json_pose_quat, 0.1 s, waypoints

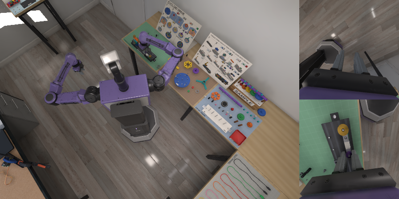R 528 -203 56, 0 0 -100, -54 84 0, 19. L 390 390 110, 0 0 -100, 98 -19 0, 31. Base. Camera -397 -141 1374, 31 -2 -95, -16 -99 -4
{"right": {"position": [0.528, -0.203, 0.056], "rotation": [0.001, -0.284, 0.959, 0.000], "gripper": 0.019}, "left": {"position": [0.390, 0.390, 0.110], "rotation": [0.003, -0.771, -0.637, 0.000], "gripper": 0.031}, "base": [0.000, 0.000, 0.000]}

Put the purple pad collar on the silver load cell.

{"right": {"rotation": [0.001, -0.282, 0.959, 0.003], "gripper": 0.029}, "left": {"position": [0.391, 0.390, 0.110], "rotation": [0.003, -0.771, -0.637, 0.001], "gripper": 0.032}}
